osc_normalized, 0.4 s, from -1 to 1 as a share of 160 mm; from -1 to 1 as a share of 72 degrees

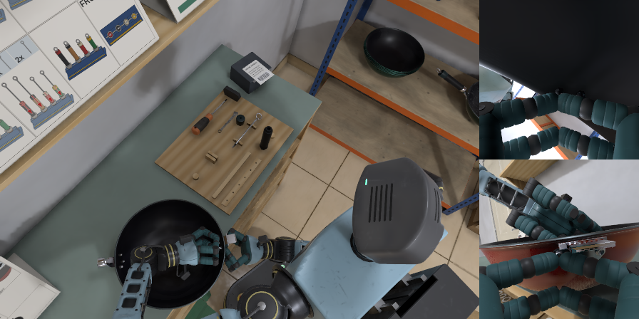R 272 187 61, 49 83 26, 87 -48 -13, 0, tips 19 -7 109, 19 8 109, -19 6 108, -19 -5 108. L 283 173 95, -30 -93 -23, 79 -10 -60, 0, tips 19 4 107, 19 -6 108, -19 -5 108, -19 5 108. Base. Camera 105 348 1090, 32 -34 -88, -60 -80 9

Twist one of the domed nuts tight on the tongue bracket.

[-0.021, 0.011, 0.008, 0.080, 0.131, 0.062, 1.00, 0.000, 0.013, -0.011, 0.000, -0.016, -0.009, 0.000, -0.012, -0.010, 0.000, 0.014, -0.013, 0.000, 0.000, 0.000, 0.000, 0.000, 0.000, 1.00, 0.000, 0.000, 0.000, 0.000, 0.000, 0.000, 0.000, 0.000, 0.000, 0.000, 0.000, 0.000, 0.000, 0.000, 0.000]
